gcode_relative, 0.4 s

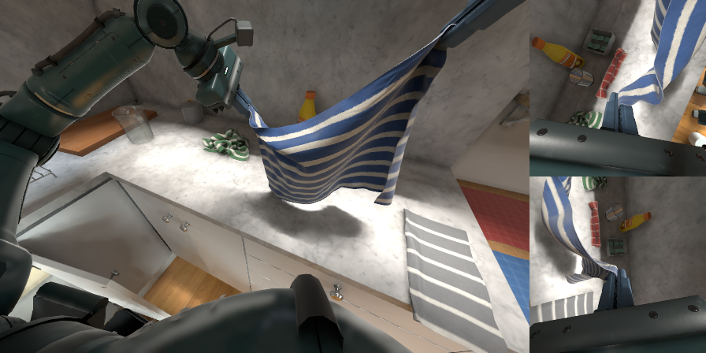R 426 -151 1347, 67 17 -73, 74 -3 67, 2. L 494 130 1196, 43 -45 -78, -88 -1 -48, 2. Base. Head 12 42. Camera 111 17 1358, 73 15 -67, 21 -98 0

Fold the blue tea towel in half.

T1 G91 G1 X-5.6 Y-36.5 Z-45.7 A-3.7 B2.8 C-8.9 S0.0
T2 G91 G1 X6.1 Y1.6 Z22.1 A10.1 B-5.0 C-0.3 S1.9
